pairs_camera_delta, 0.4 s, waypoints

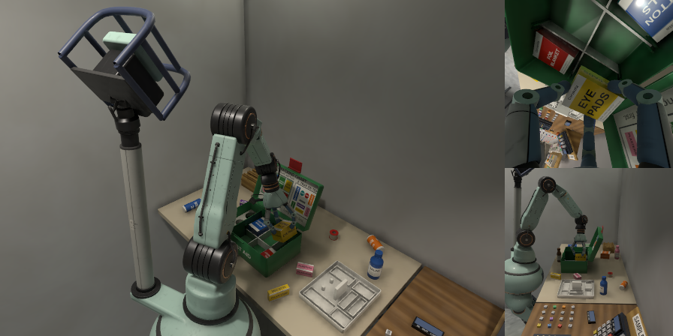R 110 221 1245, 25 94 23, 74 -33 58, 63, tips 0 -39 146, 35 20 146, -34 20 147. Base. Camera 962, -1 -86 -51

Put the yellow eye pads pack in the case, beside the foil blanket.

position x=+7 y=+51 z=+22 rotation rx=+0.1 ry=+0.0 rz=-0.1 grip=-15 thumb thumb_x=+0 thumb_y=+4 thumb_z=-1 index index_x=-10 index_y=-3 index_z=-2 middle middle_x=+10 middle_y=-3 middle_z=-2 | base forward=+0 left=+0 turn_left=+0.0
